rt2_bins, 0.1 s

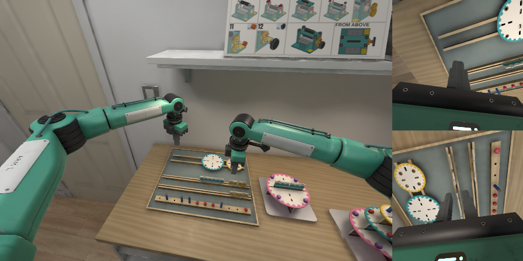R 594 -73 131, 0 0 -100, -100 0 0, 20. L 705 197 149, -1 -1 -100, -46 -89 1, 0. Base. Camera 145 14 608, 82 13 -55, 15 -99 0

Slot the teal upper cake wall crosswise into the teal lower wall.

0 129 148 122 128 128 128 208 128 128 128 128 128 128 254 128 128 128
